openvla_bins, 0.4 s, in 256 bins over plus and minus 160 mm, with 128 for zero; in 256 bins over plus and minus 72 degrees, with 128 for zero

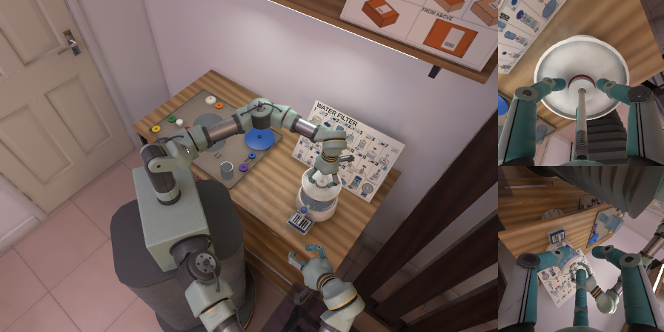R 165 278 993, -26 -20 94, -24 -94 -26, 40, tips 0 -28 147, 24 14 147, -24 14 147. L 292 53 1283, 1 58 81, 64 62 -46, 54, tips 0 36 146, 30 -17 147, -30 -18 147. Base. Camera 1268, -2 -59 -81

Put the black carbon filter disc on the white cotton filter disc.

128 128 128 128 128 128 72 128 128 128 128 128 128 128 128 128 126 96 86 128 128 127 97 128 128 128 128 128 128 128 128 128 128 128 128
